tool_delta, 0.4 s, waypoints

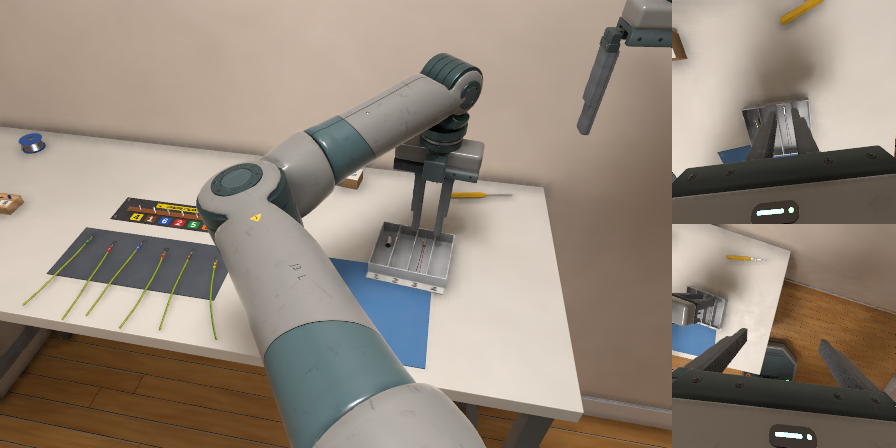R 416 360 614, 0 100 0, 100 0 -7, 128. L 156 576 652, 0 100 0, 95 0 -30, 27. Camera 626, 0 66 75, 100 0 0

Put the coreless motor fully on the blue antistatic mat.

R500500500500500500500 L501501502500500500500
